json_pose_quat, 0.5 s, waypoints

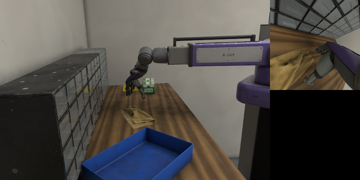R 336 -549 97, -14 9 -99, -5 -99 -9, 93, tips 15 -9 122, 21 103 119, 4 103 123, -12 104 120, -28 99 100. Camera 1093 163 423, -70 -66 -28, -68 73 -3
{"arm": {"position": [0.336, -0.549, 0.097], "rotation": [0.046, -0.996, 0.021, 0.070], "gripper": 0.093, "thumb": [0.015, -0.009, 0.122], "index": [0.021, 0.103, 0.119], "middle": [0.004, 0.103, 0.123], "ring": [-0.012, 0.104, 0.120], "little": [-0.028, 0.099, 0.100]}}

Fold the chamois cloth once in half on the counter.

{"arm": {"position": [0.333, -0.574, 0.087], "rotation": [0.007, -0.984, -0.156, 0.081], "gripper": 0.060, "thumb": [0.015, 0.011, 0.122], "index": [0.021, 0.084, 0.124], "middle": [0.004, 0.081, 0.123], "ring": [-0.012, 0.084, 0.120], "little": [-0.028, 0.083, 0.106]}}
